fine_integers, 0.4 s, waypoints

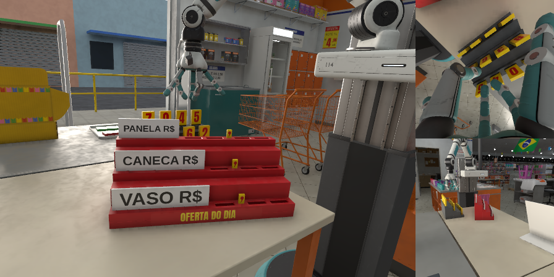R 512 -334 248, 0 0 -100, 6 -100 0, 28, tips 0 -25 147, 112 -36 131, 12 17 147, -12 17 147, -113 -36 129. Base. Camera 924 474 338, -50 -82 -26, -86 51 6
51200,-33360,24778,-31365,-888,-12,2787,0,-2486,14657,11154,-3600,13051,1204,1655,14685,-1205,1655,14685,-11251,-3645,12948,0,0,0

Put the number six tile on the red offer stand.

50827,-34360,21921,-31460,-470,-20,1970,0,-1770,14452,11217,-3605,13002,919,1285,14517,-920,1286,14517,-11251,-3645,12848,-31,-55,0
